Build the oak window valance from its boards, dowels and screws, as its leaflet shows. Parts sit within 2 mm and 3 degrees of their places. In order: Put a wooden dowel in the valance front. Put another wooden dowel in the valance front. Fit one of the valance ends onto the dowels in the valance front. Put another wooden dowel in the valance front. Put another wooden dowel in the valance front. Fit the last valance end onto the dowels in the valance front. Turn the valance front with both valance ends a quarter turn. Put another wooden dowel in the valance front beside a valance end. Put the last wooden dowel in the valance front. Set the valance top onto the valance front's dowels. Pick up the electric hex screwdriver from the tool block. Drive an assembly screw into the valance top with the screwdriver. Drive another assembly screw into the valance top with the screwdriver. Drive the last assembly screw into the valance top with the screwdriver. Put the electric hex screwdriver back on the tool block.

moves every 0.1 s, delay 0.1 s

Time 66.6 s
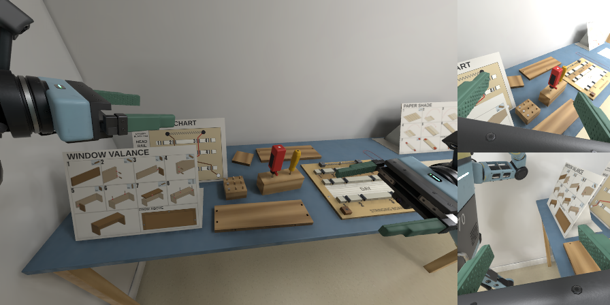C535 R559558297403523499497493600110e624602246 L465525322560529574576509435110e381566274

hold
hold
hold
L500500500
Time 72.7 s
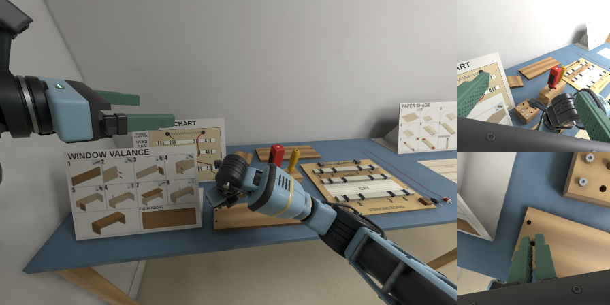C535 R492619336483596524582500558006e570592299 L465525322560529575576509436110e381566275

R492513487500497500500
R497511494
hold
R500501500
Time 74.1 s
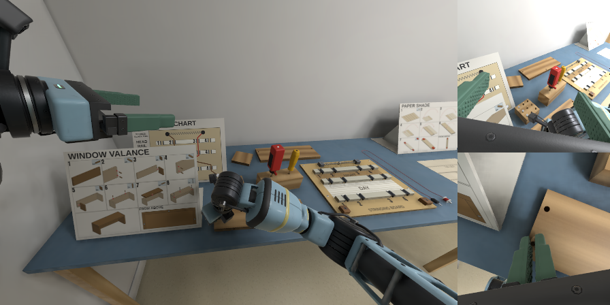C535 R489628331481595523579501561006e570597296 L465525322560529575576509436110e381566275

hold
R500506500
R500510500
R500512500
R500514500
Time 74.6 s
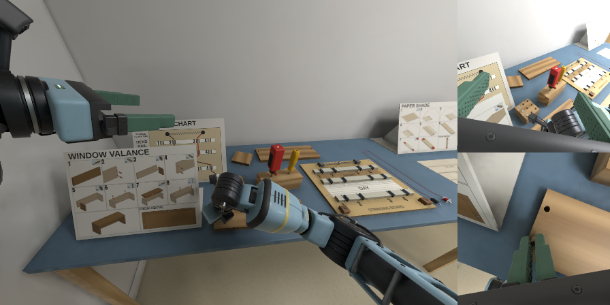C535 R489629331481595523579501561006e570597296 L465525323560529575576509436110e381566275

R500514500
R500514500
R500514500
R500512500
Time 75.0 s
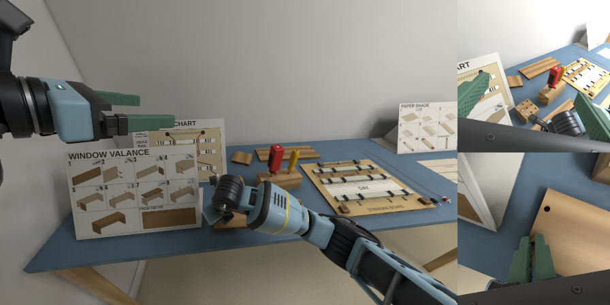C535 R488630331480595524579501561006e570598295 L465525323560529575576509436110e380567276

R500508500
R500503500
hold
R500502500
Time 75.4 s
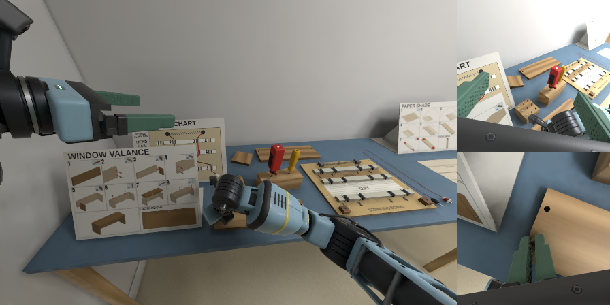C535 R489630331481595523579501561006e570598295 L465525322560529575576509436110e381566275

hold
hold
R500502500500500499514
hold
hold
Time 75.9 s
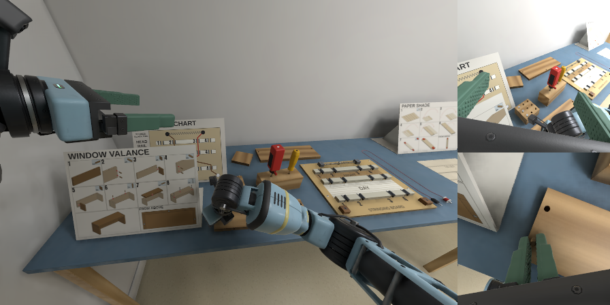C535 R489630331482595523579500561016e570597295 L465525322560529575576509436110e381566275

hold
R500498500
R500489500500500501500
R502479503
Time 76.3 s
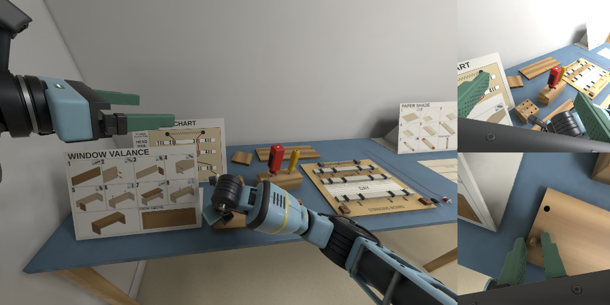C535 R489628331481595523579501561020e570597296 L465525322560529575576509436110e381566275

R512476516500503500500
R522480529500507500500
R528485536499508500500
R530489538499508499500
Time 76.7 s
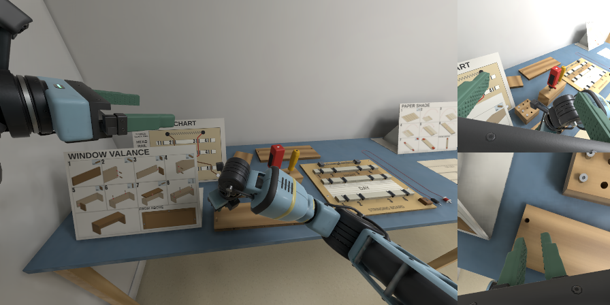C535 R495620340482595525583501556020e572593298 L465525322560529575576509436110e381566275

R530490538500509499500
R530491538500509500500
R528494535500508500500
R524499530500507500500
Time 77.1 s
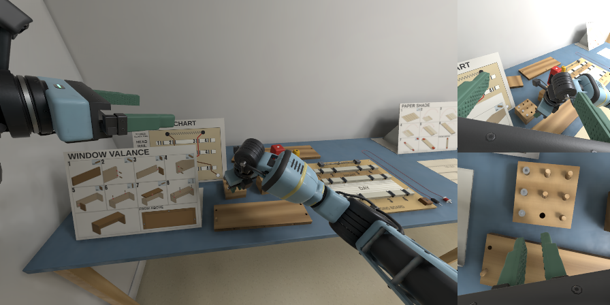C535 R509615356486596526590501544020e577587300 L465525322560529575576509436110e381566275

R516505521501505500500
R509510511
R503508504
R501503501
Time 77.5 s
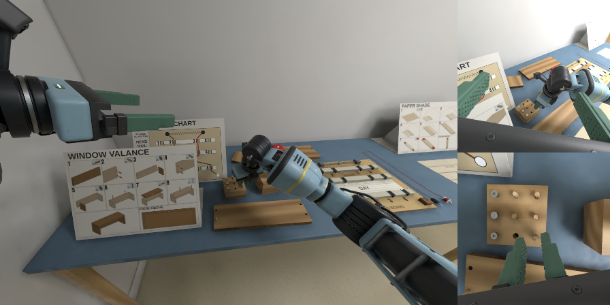C535 R515618364488596527592501539020e579585301 L465525322560529575576509436110e381566275

hold
hold
R500506500500501499500
R499512501
R499514500
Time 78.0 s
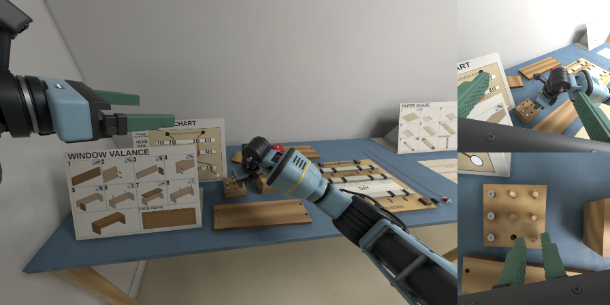C535 R515620364489596527592500538020e579586301 L465525322560529575576509436110e381566275

R499510500
R500506500
hold
hold
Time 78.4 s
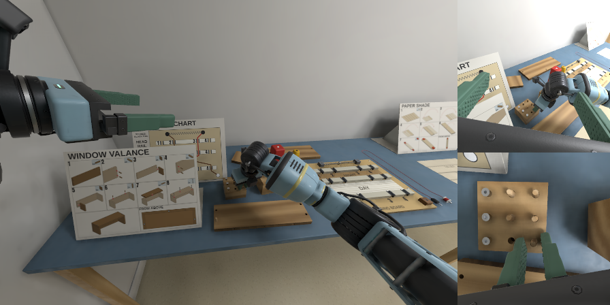C535 R515624364489596527592500538020e578587300 L465525322560529575576509436110e381566275

hold
R500500500499500500480
hold
hold
hold
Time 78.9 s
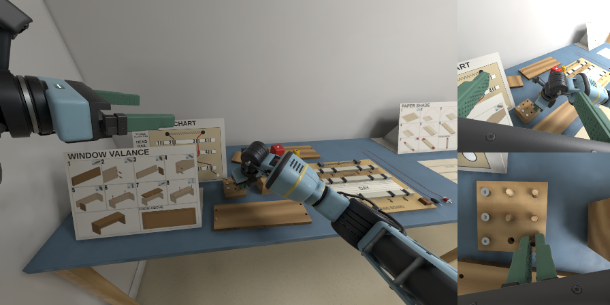C535 R515624364489596526592500538006e578587300 L465525322560529575576509436110e381566275

R500493500
R499480500
R490477492501497500500
R474486479501493500500
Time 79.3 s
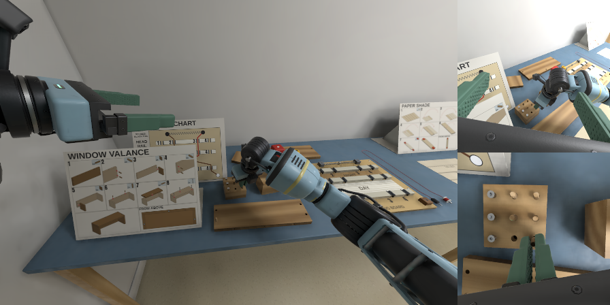C535 R514618364489596527592500539006e578585301 L465525322560529575576509436110e381566275

R463498469500490500500e483508499
R459504466499489500500
R461508468499489500500
R465511471500490500500
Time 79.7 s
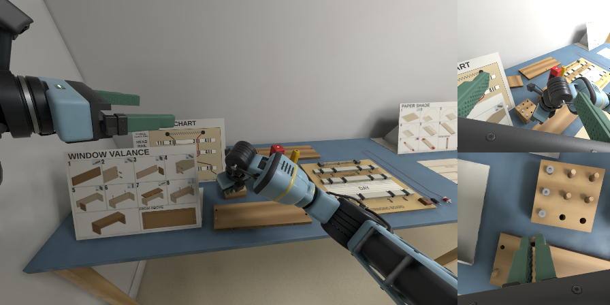C535 R498617351485596525585500552006e572587301 L465525323560529575576509436110e381566275

R473514477500492500500
R483516486500495500500
R492512494
R498506498
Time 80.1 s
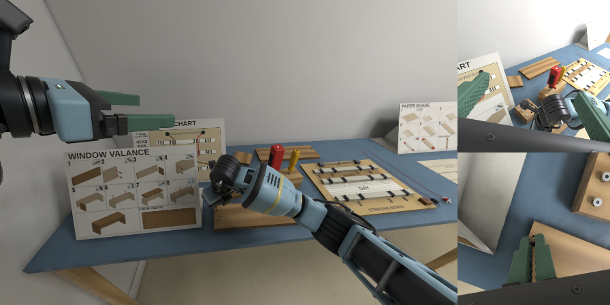C535 R488624342483596523579500561006e565591299 L465525323560529575576509436110e381566275

hold
hold
R500504500
R501507500
R501507500
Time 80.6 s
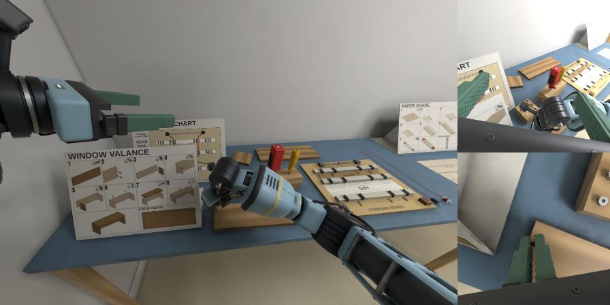C535 R487625342483596523579500561006e566592299 L465525323560529575576509436110e381566275

R500505501
R500505501
R500504500
R500503500
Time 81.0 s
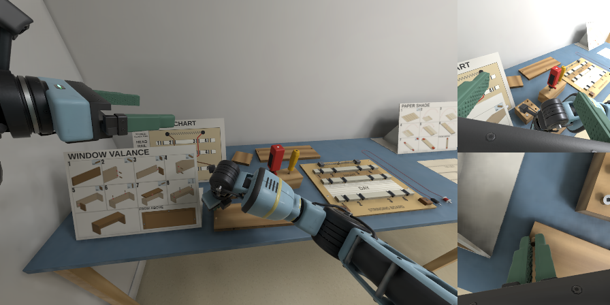C535 R488628342483596523579500561006e566593299 L465525323560529575576509436110e381566275

hold
R500502500500499500500
hold
hold
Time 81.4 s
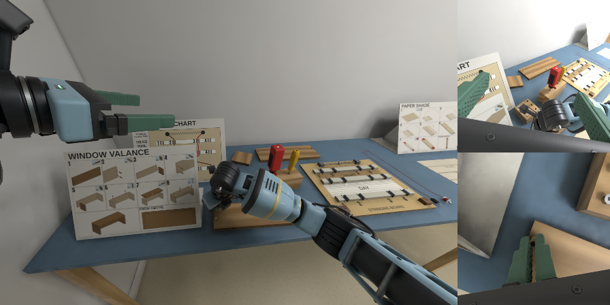C535 R488628342482596523579500561006e566593299 L465525323560529575576509436110e381566275

R500505500
R500509500
R500511500
R500514500
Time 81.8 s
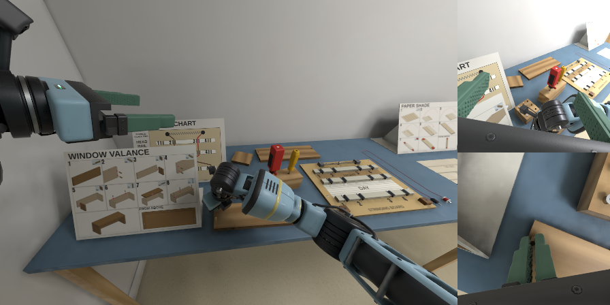C535 R488629342482595524579500561006e566593298 L465525323560529575576509436110e381566275

R500514500
R500514500
hold
R500511500
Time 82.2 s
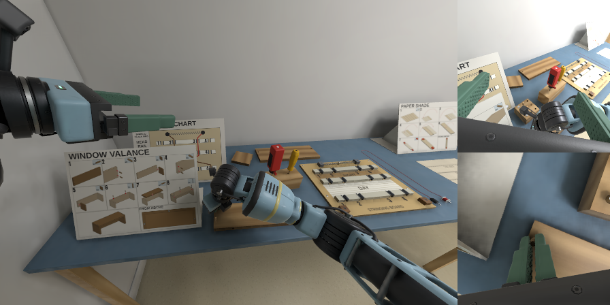C535 R488630343481595524579500561006e566594298 L465525323560529575576509436110e380567276

R500506500
R500501500
R500500500
hold
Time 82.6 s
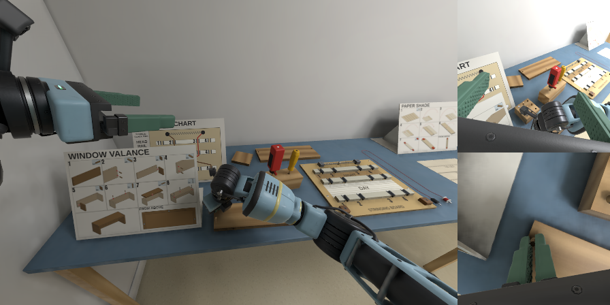C535 R488630342482595524579500561006e567594298 L465525323560529575576509436110e381566275

hold
hold
R500500500500500500514 L500501500500500500460
L500501500500500500460
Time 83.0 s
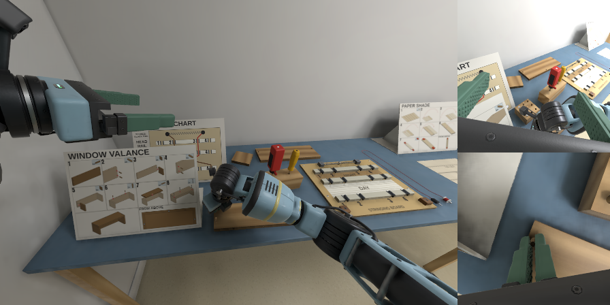C535 R488630342482596523579500561010e566594298 L465525322560529575576509436104e381566275

L500500500500500500460
L500500500500500500460
L500500500500500500460
L500500500500500500460
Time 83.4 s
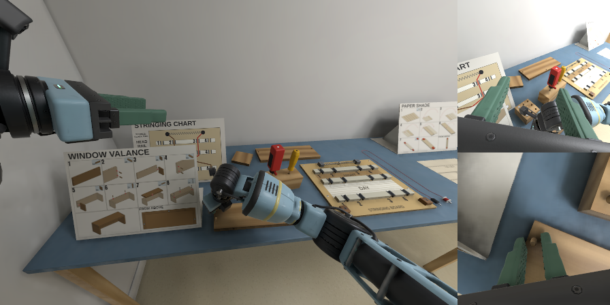C535 R488630342482596523579500561020e566594298 L465525322560529575576509436054e381566275

L500500500500500500473
hold
R500498500 L500501500
R500487500 L502505499500501500500
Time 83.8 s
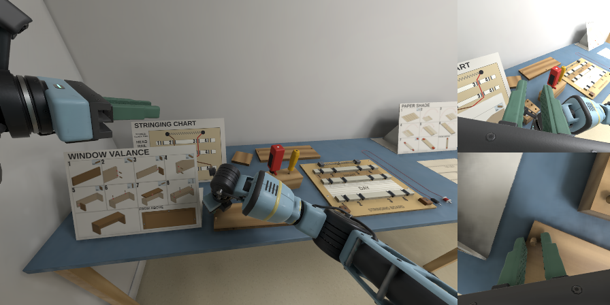C535 R488630342482596523579500561020e566594298 L465525322560529575576509436020e381566275

R500474500 L505509497500503499500
R500461500 L507514495500504499500
R500452500 L509518494500505499500
R502448500 L511520493500506499500
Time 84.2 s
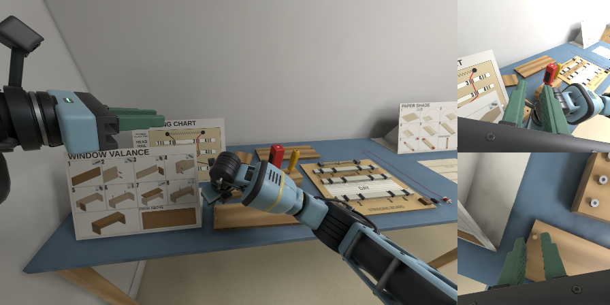C535 R488617342482595524579500561020e566589300 L467530321563528572573509432020e380570274

R506449500499498499500e501466514 L511522492499506499500
R516453500499495497500e514455516 L512524491499507498500
R528459501498492494500e526449514 L513524491500507498500
R540471501497489492500e535451508 L512524492500507499500
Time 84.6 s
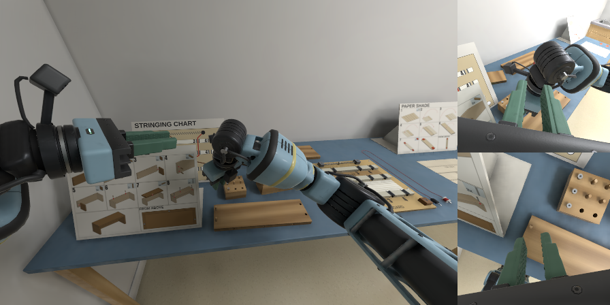C535 R493595342484596522576498565020e568574307 L472540317571527565566506425020e381578270

R548479502497487491500e539456501 L512523491500507499500
R552485501497486490500e539463495 L513524491500507498500
R553487501496486489500e536469492 L513523491500507498500
R554487502496486489500e534470490 L512523492499507499500
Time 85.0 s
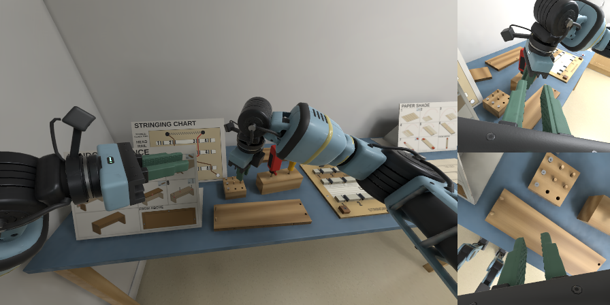C535 R514586343494599516560491579020e584555308 L478550313578525557558505419020e381587265

R553487502497485490500e533471487 L511524492499507499500
R553486502497485490500e531472485 L512523491500507498500
R553487501497486489500e528473484 L512523491500507498500
R553488502497486489500e525479484 L512524491500507499500
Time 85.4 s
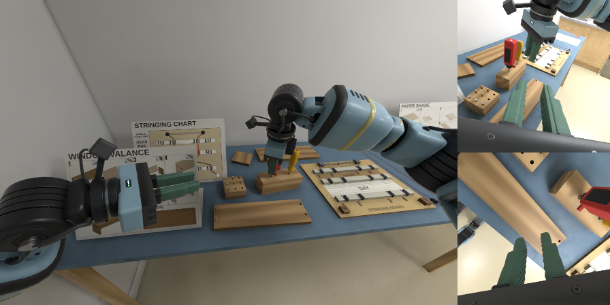C535 R537580343506599511539487591020e599542302 L483560309584524548549504413020e381595259

R553485503497486490500e524480482 L511523491500506499500
R553486502497486489500e522478481 L511523492499506498500
R553487502497486489500e520480481 L512524491499507498500
R552486502497485489500e520484480 L512523491500507498500
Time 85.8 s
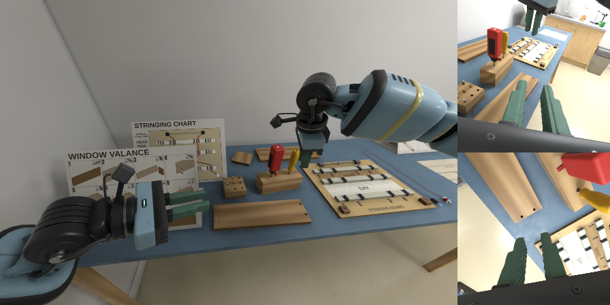C535 R561574344520597510516487598020e610533294 L488571305589522540540502408020e382600253

R553485503497485490500e519487480 L511522492500507499500
R553486503497486490500e517492481 L511524491500507499500
R553486504497486489500e517490479 L512523491500507498500
R552486503497486489500e516492480 L511522492500506498500
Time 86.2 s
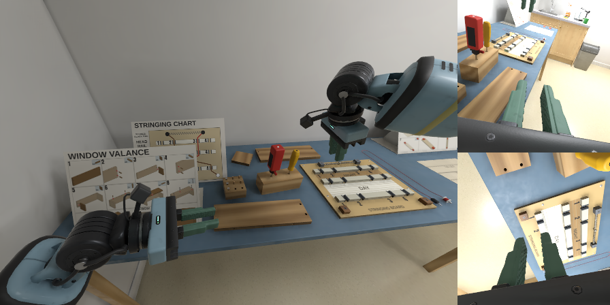C535 R584568345532594511493491599020e619527284 L493581301593520530530501405020e383605249

R552486503497486489500e517498480 L510521492500506499500
R551486504497486490500 L509518493499506499500
R548486504498486490500 L508515494499505499500
R540489503498489491500 L506514495500504499500
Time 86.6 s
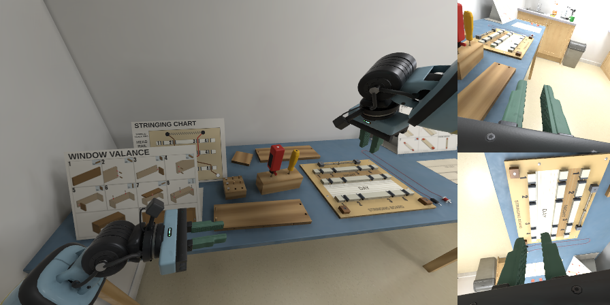C535 R607562346543589516470498596020e626526276 L497590298596518521521500402020e385608246

R529492502499492494500 L504510496
R515495501499495496500 L502506498500501500500
L501502499
R500500500
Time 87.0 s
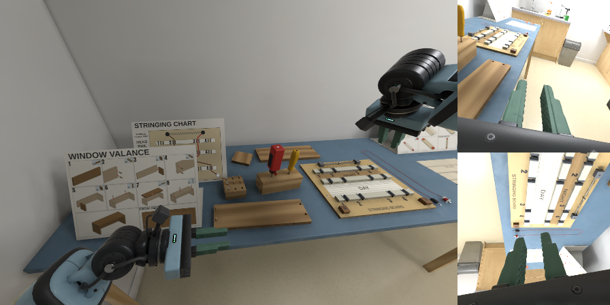C535 R618559346549585519460503592020e630527271 L499594296597517518518500402020e386609245

hold
hold
B501500504
B503499511
B505499519
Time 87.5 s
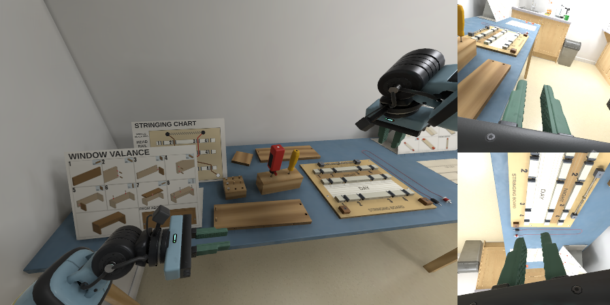C535 R618559346549585519460503592020e629527273 L499594296597517518518500402020e386609244

B508499526
B510499533
B512499540
B514499547
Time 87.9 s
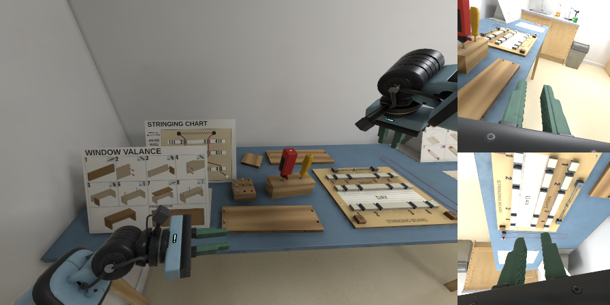C535 R618559346549585519460503592020e629527271 L499594296597517518518500402020e386609245

B516498553
B517498559
R500500501 B519498564
B520498568
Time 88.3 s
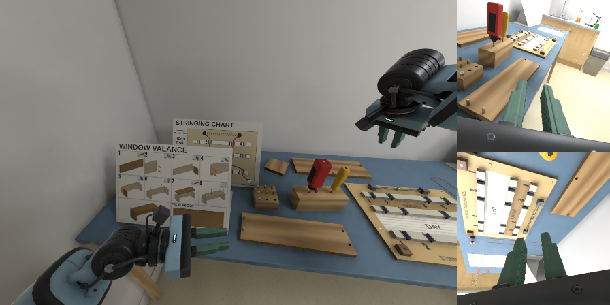C535 R618559346549585519460503592020e629527271 L499594296597517518518500402020e386609245

B522498572
B523499576
B523499579
B523498580
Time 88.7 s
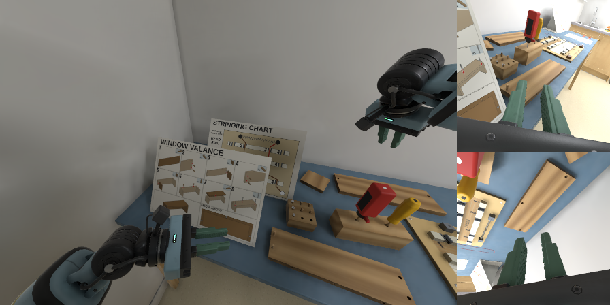C535 R618559346549585519460503592020e629527271 L499594296597518518518500402020e386609245

B524498581
B525498582
B525498582
B524498581
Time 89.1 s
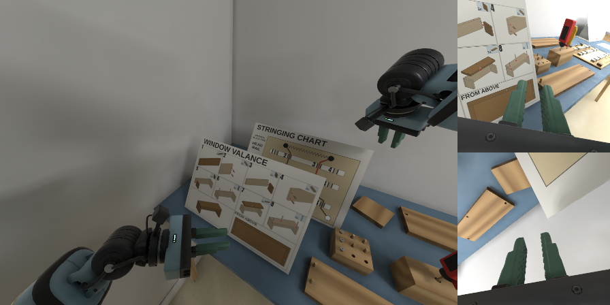C535 R618559346549585518461503592020e627527277 L499594296597518518518500402020e385609242

B523498579
B522499577
B522499573
B521498570
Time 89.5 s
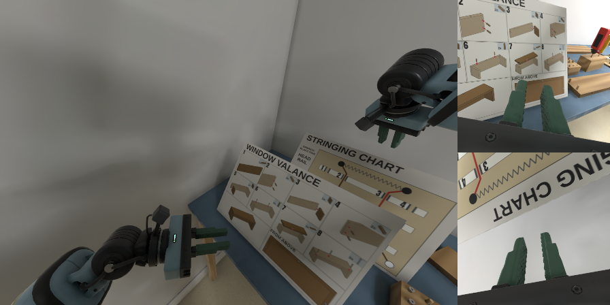C535 R618559346549585518461503592020e629527271 L499594296597518518518500402020e386609245

B519498566
B518498561
B516498555
B515499549
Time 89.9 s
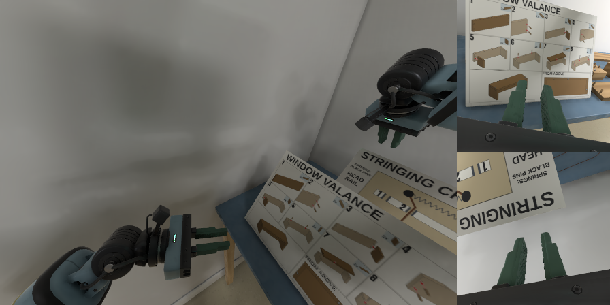C535 R618559346549585518461503592020e629527271 L499594296597517518518500402020e386609245

B513499542
B511499536
B508499529
B506499521
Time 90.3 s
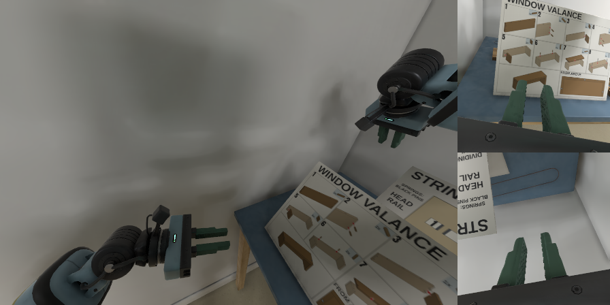C535 R618559346549585518461503592020e630527271 L499594296597517518518500402020e386609244

B504499513
B502499506
hold
hold
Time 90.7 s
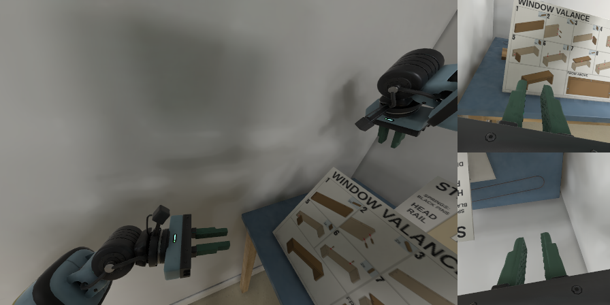C535 R618559346549585518461503592020e630527271 L499594296597517518518500402020e386609244

hold
hold
hold
hold
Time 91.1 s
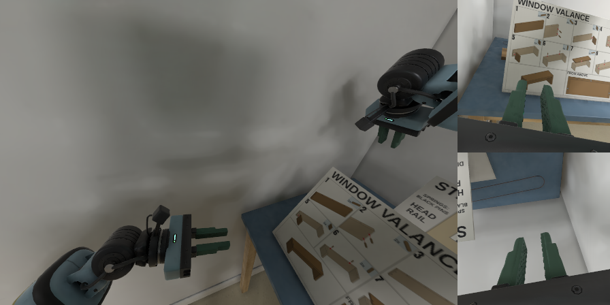C535 R618559346549585519460503592020e630527271 L499594296597517518518500402020e386609245

hold
R503513499499501504540
R506528498498501509540
R509538497497502511540
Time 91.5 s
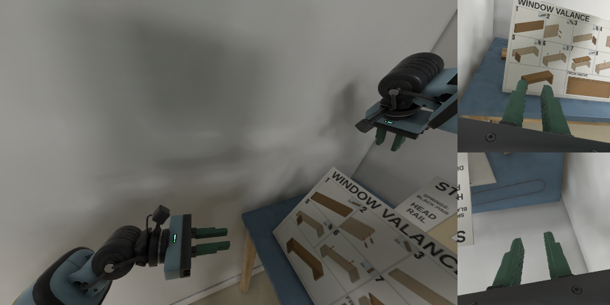C535 R619563346545587517461502592034e630528271 L499594296597517518518500402020e386609245

R508542497496502512540
R505544498496501512540
R501545498497500512540
R498545499497500510500
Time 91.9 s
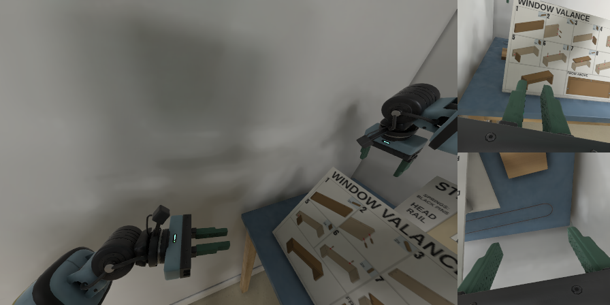C535 R621584345527596511463500593099e634537267 L499594296597517518518500402020e386609245

R496544499497500508500e502510499
R493543498499500505500e501508500
R490542497500500503500
R486542495
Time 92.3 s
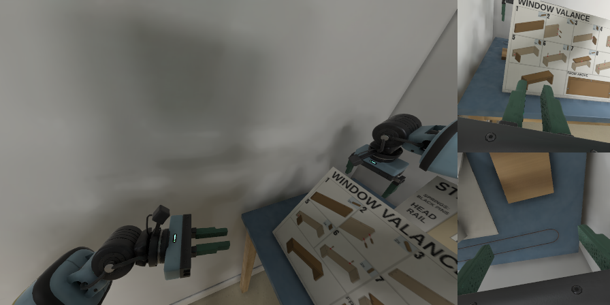C535 R618603345519598509463499593110e635542268 L499594296597517518518500402020e386609245

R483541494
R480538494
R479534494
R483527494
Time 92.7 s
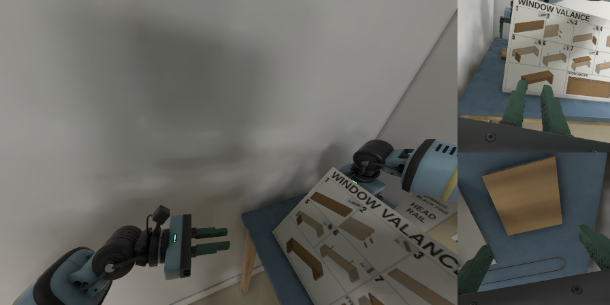C535 R611619342519598509463499593110e634546270 L499594296597517518518500402020e386609245

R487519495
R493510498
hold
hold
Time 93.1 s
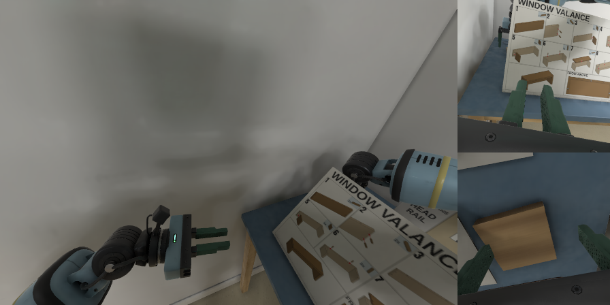C535 R606626341519598509463499593110e632548272 L499594296597517518518500402020e386609245

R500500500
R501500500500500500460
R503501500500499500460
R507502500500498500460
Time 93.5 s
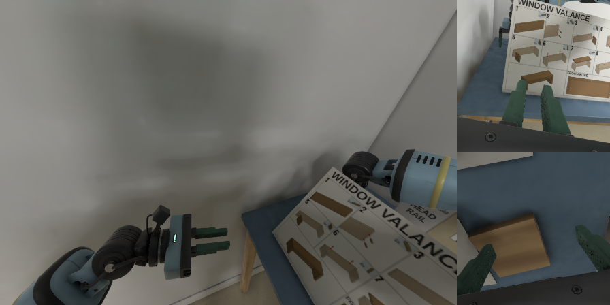C535 R607626341519598509462499593090e633548272 L499594296597517518518500402020e386609245

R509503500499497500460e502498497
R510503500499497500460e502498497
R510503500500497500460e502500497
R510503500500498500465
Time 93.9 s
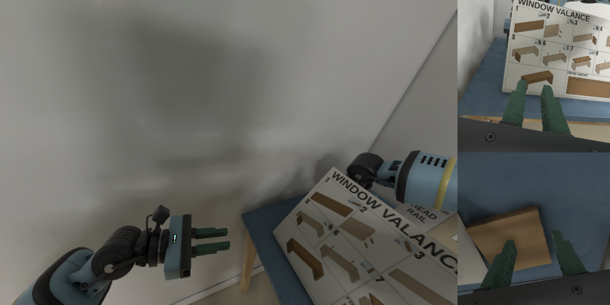C535 R611627341518598509458499591032e634548270 L499594296597517518518500402020e386609245

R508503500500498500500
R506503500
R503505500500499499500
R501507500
